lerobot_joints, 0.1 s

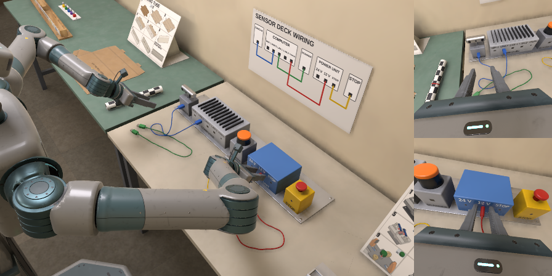R joints 83 35 -117 98 18 -56 -78, 780 -200 63, 78 0 -63, 1 -100 1, 34. L joints 85 65 -108 134 20 -67 -90, 611 318 165, 76 0 -65, 1 -100 0, 45. Torso joints 742. Base. Camera 84 -841 1100, 43 60 -68, 81 -58 -1
{"right_j1.pos": 83.0, "right_j2.pos": 34.5, "right_j3.pos": -116.6, "right_j4.pos": 98.1, "right_j5.pos": 17.5, "right_j6.pos": -55.9, "right_j7.pos": -78.2, "right_grip.pos": 27, "left_j1.pos": 85.0, "left_j2.pos": 64.8, "left_j3.pos": -108.2, "left_j4.pos": 134.0, "left_j5.pos": 20.1, "left_j6.pos": -67.1, "left_j7.pos": -89.9, "left_grip.pos": 35, "t1.pos": 742.0, "forward.pos": 0.0, "left.pos": 0.0, "turn_left.pos": 0.0}

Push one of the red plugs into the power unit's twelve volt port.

{"right_j1.pos": 83.0, "right_j2.pos": 34.6, "right_j3.pos": -116.6, "right_j4.pos": 98.1, "right_j5.pos": 17.6, "right_j6.pos": -55.9, "right_j7.pos": -78.2, "right_grip.pos": 28, "left_j1.pos": 85.0, "left_j2.pos": 64.7, "left_j3.pos": -108.2, "left_j4.pos": 133.9, "left_j5.pos": 20.1, "left_j6.pos": -67.1, "left_j7.pos": -89.9, "left_grip.pos": 35, "t1.pos": 742.0, "forward.pos": 0.1, "left.pos": 0.0, "turn_left.pos": 0.0}
